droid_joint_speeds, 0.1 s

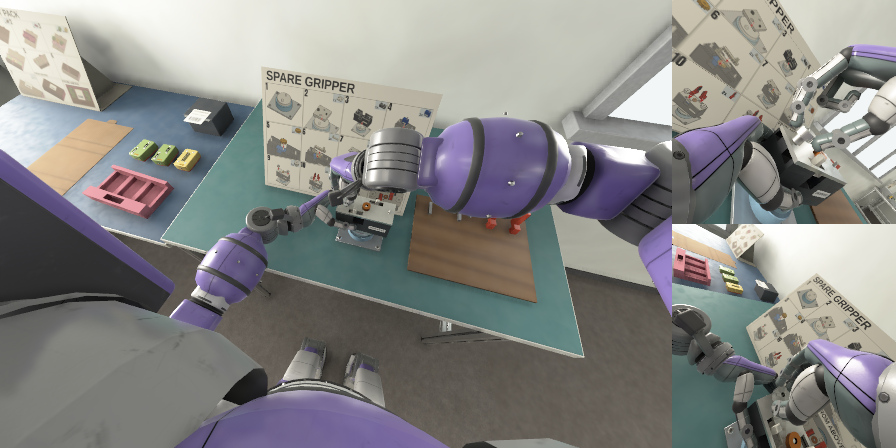R joints 85 23 -96 117 39 -67 64, 377 77 992, 0 0 -100, 78 63 0, 18, tips 15 31 124, 23 64 124, 6 65 125, -10 44 56. L joints 2 15 -6 96 97 -48 -6, 379 46 920, -3 -98 -19, -100 4 0, 50, tips 16 -14 125, 22 -78 125, 5 -79 125, -12 -79 122. Torso joints 525. Base. Head 15 61. Camera 84 17 1403, 47 13 -87, 26 -97 0

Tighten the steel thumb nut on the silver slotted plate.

[-0.19, -0.67, 0.13, -0.22, -0.28, -1.69, 1.79, 0.97, 0.001, 0.012, -0.001, 0.000, -0.009, 0.000, 0.000, 0.000, 0.000, 0.000, 0.000, 0.000, 0.01, 0.01, 0.00, 0.05, -0.02, 0.01, 0.04, 0.63, 0.000, 0.000, 0.000, 0.000, 0.000, 0.000, 0.000, 0.000, 0.000, 0.000, 0.000, 0.000, -0.008, 0.000, 0.000, 0.00, 0.00, 0.00]
